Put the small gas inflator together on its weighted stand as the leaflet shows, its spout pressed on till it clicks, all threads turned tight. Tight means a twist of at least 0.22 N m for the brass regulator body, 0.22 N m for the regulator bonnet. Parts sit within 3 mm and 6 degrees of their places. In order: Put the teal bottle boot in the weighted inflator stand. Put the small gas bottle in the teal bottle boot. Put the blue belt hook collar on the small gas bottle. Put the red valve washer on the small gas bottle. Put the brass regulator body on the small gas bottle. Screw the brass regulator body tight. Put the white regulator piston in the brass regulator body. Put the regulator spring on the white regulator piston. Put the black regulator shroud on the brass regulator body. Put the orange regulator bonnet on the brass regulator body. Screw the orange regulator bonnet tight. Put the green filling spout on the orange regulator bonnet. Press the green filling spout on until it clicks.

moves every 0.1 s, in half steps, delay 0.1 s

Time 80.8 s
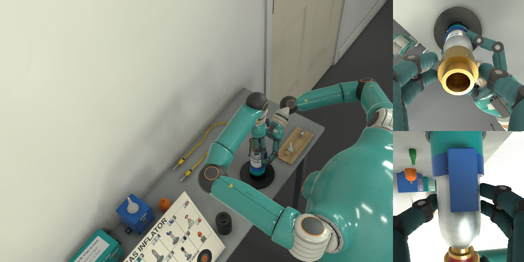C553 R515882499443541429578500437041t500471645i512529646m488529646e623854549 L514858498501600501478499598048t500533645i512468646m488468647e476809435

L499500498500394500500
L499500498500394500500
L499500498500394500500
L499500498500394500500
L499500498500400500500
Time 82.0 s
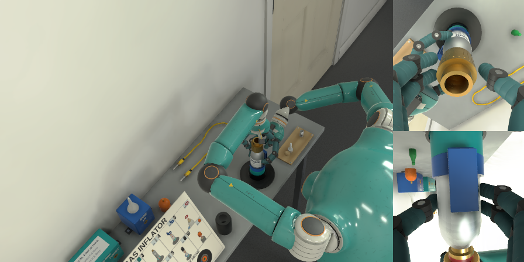C553 R515882499443541429578500437041t500471645i512529646m488529646e623854549 L514858497500600501401500489045t500531645i512469646m488469647e476807434

L500500500500504500500t500495500i500504500m500505500
L500500500500512500500t500495500i500504500m500499500
L500500500500526500500t500499500i500504500m500499500
L501500502500560500500t500494498i500504499m500506499
L501500502500592500500t500482494i500513496m500516496
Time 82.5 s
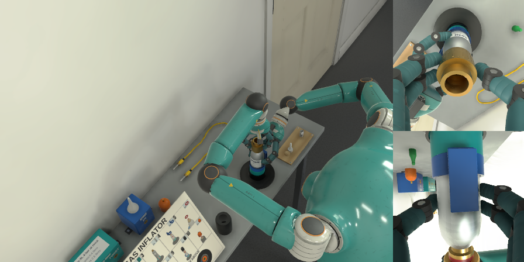C553 R515882499443541429578500437041t500471645i512529646m488529646e623854549 L514858497500600501400500505038t500527646i512473647m488471647e476807434

L501500502500606500500t500476491i500517495m500519495
L501500502500612500500
L503500501500612500500t500475490i500519494m500519494
L503500501500612500500t500472488i500521493m500521493
L503500501500610500500t500470486i500523492m500524492
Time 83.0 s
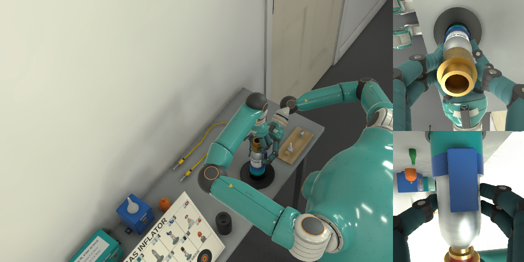C553 R515882499443541429578500437041t500471645i512529646m488529646e623854549 L514858498501600502450499587034t500525645i512475646m488474646e476808434

L503500501498610501500m500523492
L504500500498610501500
L504500500500612500500
L503500498500612500500
L502500496500612500500
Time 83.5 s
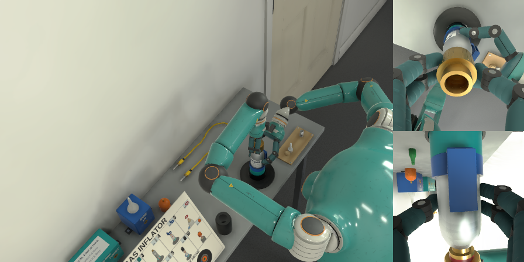C553 R515882499443541429578501437041t500471645i512529646m488529646e623854549 L514858498501600501549499587033t500525645i512475646m488474646e476809435

L502500496500612500500
L503500498500606500500
L502500499500578500500
L501500497500550500500
L501500497500536500500
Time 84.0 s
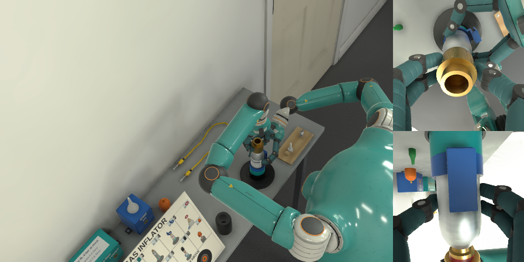C553 R515882499443541429578501437041t500471645i512529646m488529646e623854549 L515858498501600501598499519033t500525645i512474646m488474646e476810435

L501500497500532500500
L502500499500532500500
L502500499500532500500
L501500497500532500500
L501500497500532500500
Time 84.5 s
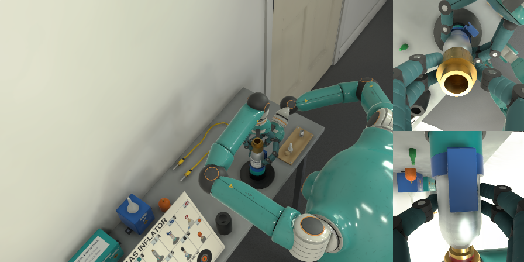C553 R515882499442541429578501437041t500471645i512529646m488529646e623854549 L515858498500600501599500488033t500524645i512474646m488474646e476810435

L501500497500532500500
L501500497499532498500
L500500500499526498500
L500500500500518500500
L501500497500512500500
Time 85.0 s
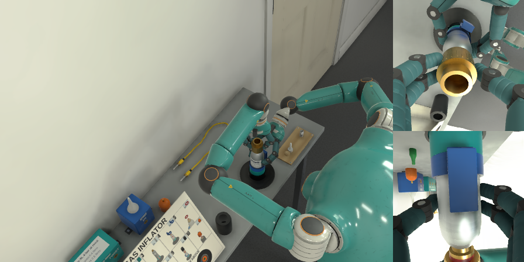C553 R515882499442541429577500437041t500471645i512529646m488529646e623854549 L514858498501600501593500464033t500524645i512474646m488474646e476810435

R500500500500500500500 L500500500500496500500
hold
hold
hold
hold
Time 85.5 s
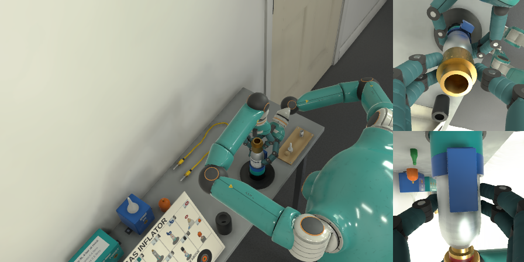C553 R515882499442541430577500436041t500471645i512530646m488529646e623853549 L515858498500600501594500465034t500525645i512474646m488473646e476810435

Rt500518495i500483496m500482494 Lt500482494i500515496m500515496
Rt500503499i500497499m500497499 Lt500497499i500503499m500503499
Rt500499500i500501500m500501500 L500500500500502500500t500501500i500499500m500499500
Rt500498500i500502500m500502500 Lt500502500i500498500m500498500
Rt500497500i500503500m500503500 L500500500500502500500t500503500i500497500m500497500
R501498502499500498500t500494500i500506500m500506500 L500498500t500507500i500495500m500494500
R510492513500500500500t500485500i500513500m500513500 L500484500t500510500i500492500m500492500
R522486524t500488500i500511500m500511500 L500466500i500494500m500494500
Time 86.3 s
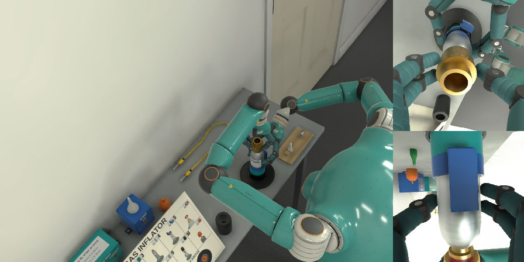C553 R515882499442541430577500436050t500467645i512534646m488533647e623853549 L515858498500600501593500464042t500529645i512470646m488469647e476810435

R528482530i500507500 L499458498500498500500t500504501m500497500
R526482531t500498500 L495460496e499464494
R526486531504500495500 L489462493506494501500e493452481
R530490529510502486500 L480464487509490504500
R536492527516504476500 L465462474516482507500
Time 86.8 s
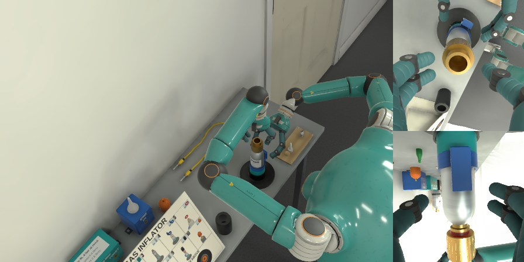C553 R521878507442542430577500436072t500455645i512544647m488544647e630848550 L513848497500600503594501466055t500537646i512464646m488464647e476802433

R539498525524506466500 L447462464521476508500
R545500526534510456500 L428454453530468510500
R551506525540514447500 L419450444533462508500t500501500
R550510523545518444500 L415448442531460504500
R549514522548520444500 L416446444528460499500
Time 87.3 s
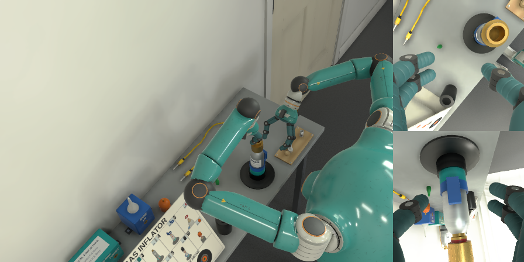C553 R535879515461579453569491428072t500455645i512544647m488544647e630824557 L496835485488596526599513496055t500537646i512464646m488464647e464795406

R547516523550522448500 L418442447520460495500
R543514520549522451500 L419438449513460490500
R534510517541518460500 L421436452509462488500
R525508510530512472500 L425440455509464488500
R515506505517506485500 L441452461506472491500
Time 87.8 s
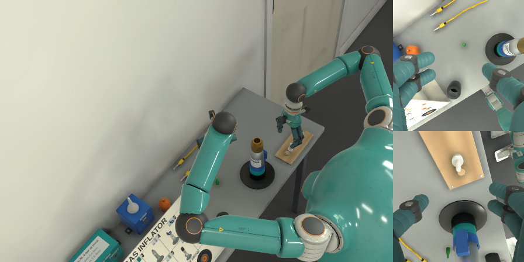C553 R547883522495600495551498414072t500455645i512544647m488544647e616821558 L474818472483592535594504534056t500537646i512464646m488464647e462792384

L460466473505480492500
R502500499502500499500 L478480488
hold
hold
hold
